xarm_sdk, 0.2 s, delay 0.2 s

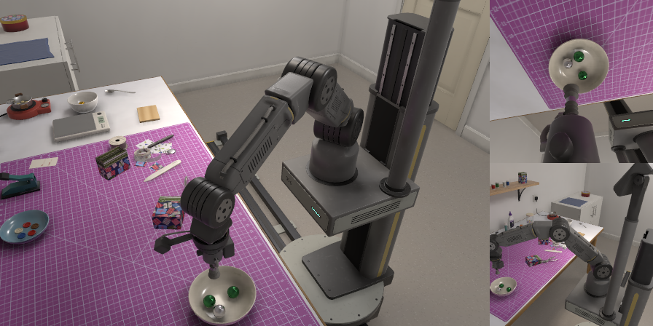R 560 301 132, 0 0 -100, -1 -100 0, 40. Base. Camera 705 801 792, -32 -74 -59, -91 40 -1
arm.set_servo_cartesian([559.9, 301.1, 132.3, 179.9, 0.1, -0.8])
arm.set_gripper_position(850)
base.move(0.0, 0.0, 0.0)

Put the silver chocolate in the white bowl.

arm.set_servo_cartesian([557.0, 308.7, 74.5, 179.9, 0.1, -0.3])
arm.set_gripper_position(0)
base.move(0.0, 0.1, 0.0)
